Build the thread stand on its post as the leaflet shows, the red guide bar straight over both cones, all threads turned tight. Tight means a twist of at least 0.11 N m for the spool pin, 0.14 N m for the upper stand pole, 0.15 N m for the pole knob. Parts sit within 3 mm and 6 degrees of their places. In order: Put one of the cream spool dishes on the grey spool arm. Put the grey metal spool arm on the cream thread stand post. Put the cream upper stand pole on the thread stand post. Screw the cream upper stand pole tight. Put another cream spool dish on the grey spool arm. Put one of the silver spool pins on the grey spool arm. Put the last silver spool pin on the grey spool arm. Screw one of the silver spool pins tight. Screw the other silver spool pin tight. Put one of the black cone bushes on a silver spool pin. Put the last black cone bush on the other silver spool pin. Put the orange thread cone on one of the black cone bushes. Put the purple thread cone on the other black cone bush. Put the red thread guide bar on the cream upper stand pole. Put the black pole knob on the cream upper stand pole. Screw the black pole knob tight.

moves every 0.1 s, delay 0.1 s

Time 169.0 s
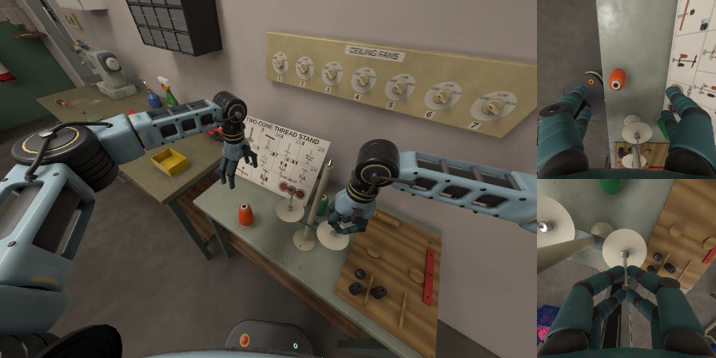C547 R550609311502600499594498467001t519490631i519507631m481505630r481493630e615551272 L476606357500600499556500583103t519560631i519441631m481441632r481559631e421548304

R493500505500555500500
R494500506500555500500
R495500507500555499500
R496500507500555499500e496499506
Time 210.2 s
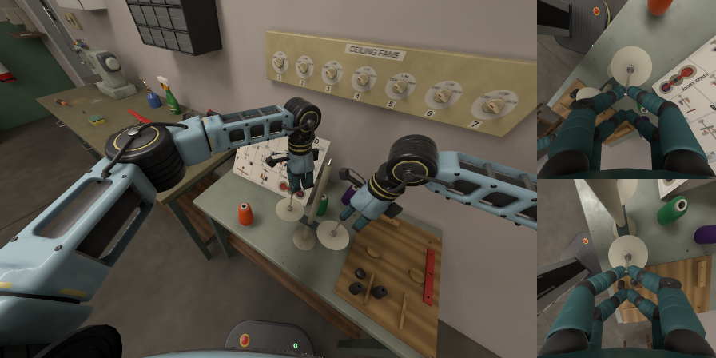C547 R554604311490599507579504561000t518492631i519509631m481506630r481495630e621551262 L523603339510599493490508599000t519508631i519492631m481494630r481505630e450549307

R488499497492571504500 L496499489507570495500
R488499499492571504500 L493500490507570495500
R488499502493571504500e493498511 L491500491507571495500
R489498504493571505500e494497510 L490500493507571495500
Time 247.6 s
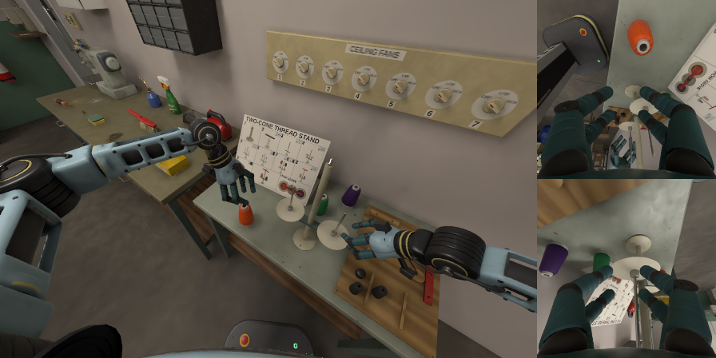C547 R561622308463578549420500440034t519475631i519525631m481525631r481475631e629554226 L478611335533594489532499595034t519525631i519475631m481475631r481525631e402557294

L439498475504487519500e467486470
L439498475503487519500
L441498476502487519500
L450498480502488516500
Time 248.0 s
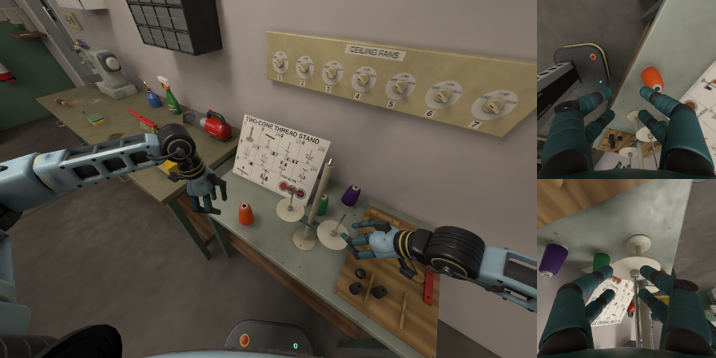C547 R561622308463578549420500440034t519475631i519525631m481525631r481475631e629554226 L460611328517599498519499598034t519525631i519475631m481475631r481525631e390552283

L461499485501491513500
L477499491500495508500
L489500495499498505500
hold
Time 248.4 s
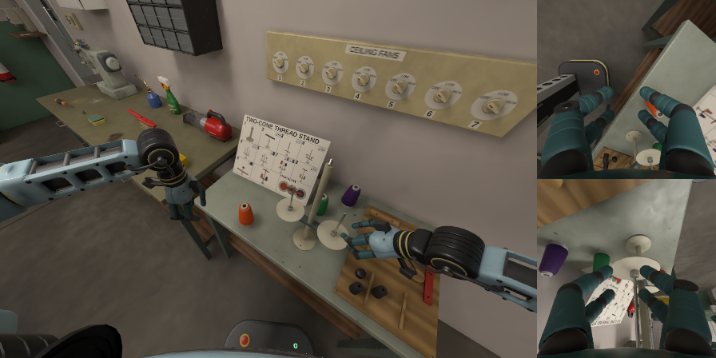C547 R561622308463579549420500440034t519475631i519525631m481525631r481475631e629554226 L445610322501600501507499600034t519525631i519475631m481475631r481525631e384551275

hold
hold
hold
B496499500
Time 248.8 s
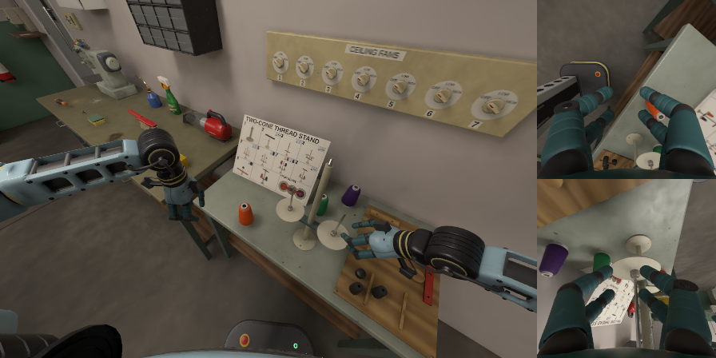C547 R561622308463579549420500440034t519475631i519525631m481525631r481475631e629554226 L445611322499600500507500600034t519525631i519475631m481475631r481525631e384551275

B483497499
B468494498
B457492498
B454492498
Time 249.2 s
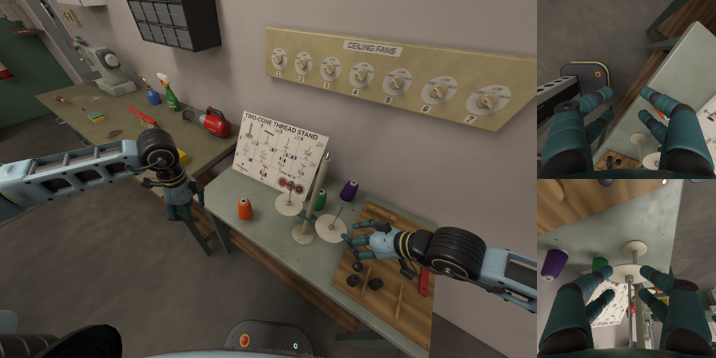C548 R561622307463579549420500440034t519475631i519525631m481525631r481475631e629553225 L445611321500600499507501600034t519525631i519475631m481475631r481525631e384551275

B460493498
B475496499
hold
hold
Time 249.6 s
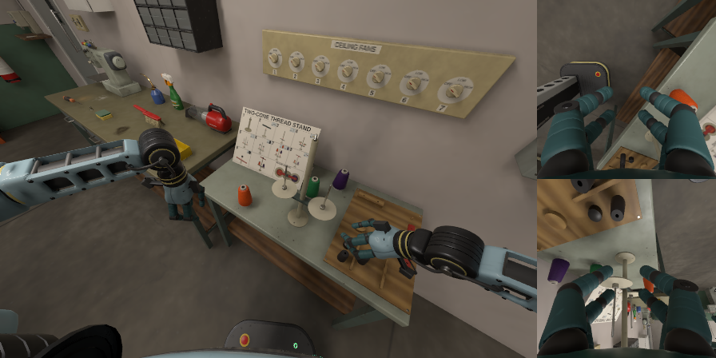C547 R561622310463578550420501440034t519475631i519525631m481525631r481475631e628554229 L444610323499600501507499600034t519525631i519475631m481475631r481525631e384552279

hold
hold
hold
hold
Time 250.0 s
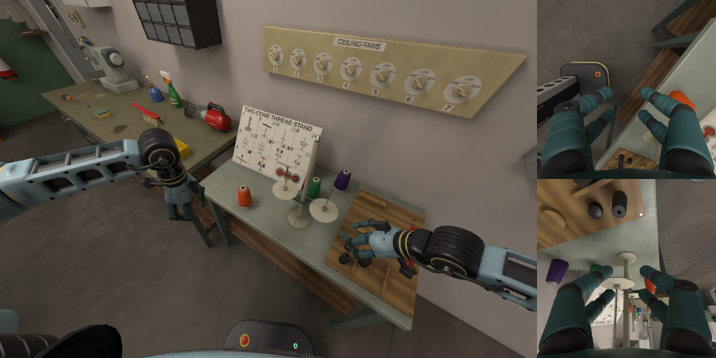C547 R561622308463579549420500440034t519475631i519525631m481525631r481475631e629554225 L445611322499600500507500600034t519525631i519475631m481475631r481525631e384551275

hold
hold
hold
hold
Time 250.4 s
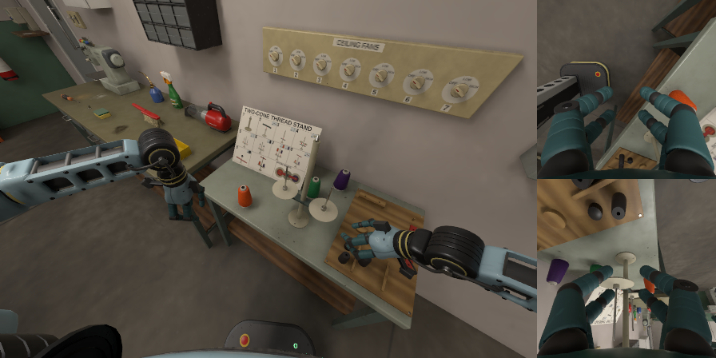C547 R561622308463579549420500440034t519475631i519525631m481525631r481475631e629554226 L445611322499600500507500600034t519525631i519475631m481475631r481525631e384551275

hold
R504505499495482494500t500496500i500504500m500504500r500496500
R507510499490463489500
R508513499488448484500
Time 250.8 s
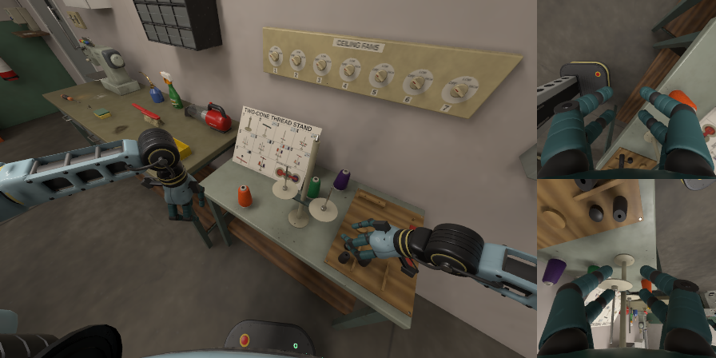C547 R562623308462581544427502432037t519473631i519526631m481526631r481474631e629554227 L445610322499600500507500600034t519525631i519475631m481475631r481525631e384551276

R508513497488442482500
R508513494491440480500
R510514492495440478500
R511515491500441477500e492504538
